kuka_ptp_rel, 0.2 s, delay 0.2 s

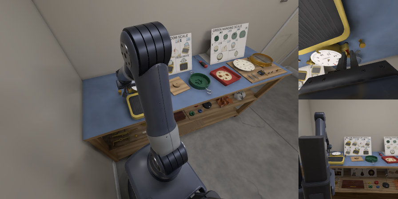R joints 1 31 99 -15 24 24, 555 -33 97, 43 -11 -89, 23 97 -1, 13. Torso joints 476. Base. Camera 6 116 675, 53 -31 -79, -51 -86 0

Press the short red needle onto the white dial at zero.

PTP_REL {A1 5.20, A2 1.65, A3 -3.44, A4 7.34, A5 3.02, A6 -12.71}
GRIP(0.1)
